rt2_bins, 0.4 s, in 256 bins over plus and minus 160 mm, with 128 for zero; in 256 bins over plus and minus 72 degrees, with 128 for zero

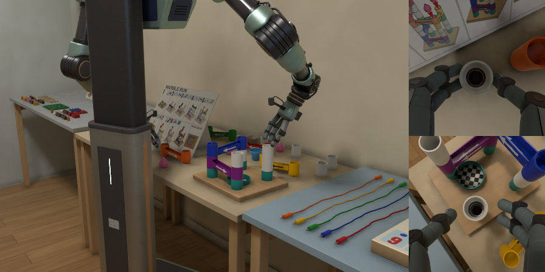R 214 -403 168, -28 40 -87, 81 58 0, 55, tips 0 -37 146, 12 36 147, -12 36 147. L 330 202 40, 32 -39 -87, -77 -63 0, 35, tips 0 27 146, 12 -26 147, -12 -25 147. Base. Camera -1114 -936 566, 82 50 -26, 52 -86 -1

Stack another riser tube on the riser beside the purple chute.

0 171 105 118 128 127 76 138 128 128 128 128 128 128 128 128 128 128 128 128 128 128 128 218 128 121 126 128 133 126 128 132 127 128 128 128
